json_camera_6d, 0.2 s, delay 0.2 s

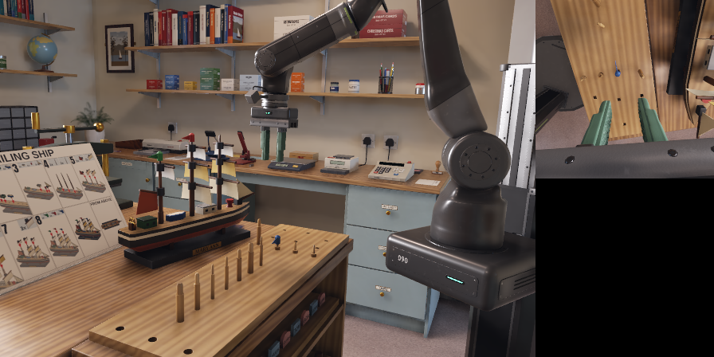R 12 -56 1110, -4 98 17, -84 -12 52, 31. Base. Camera 403, 3 -98 -18
{"arm": {"position": [0.012, -0.056, 1.110], "rotation": [-0.536, 0.123, -0.835, -0.843, -0.122, 0.524], "gripper": 0.031}, "base": [0.000, 0.000, 0.000]}

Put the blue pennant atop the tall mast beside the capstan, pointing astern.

{"arm": {"position": [0.025, 0.039, 1.123], "rotation": [-0.490, 0.135, -0.861, -0.871, -0.110, 0.478], "gripper": 0.031}, "base": [0.000, 0.000, 0.000]}
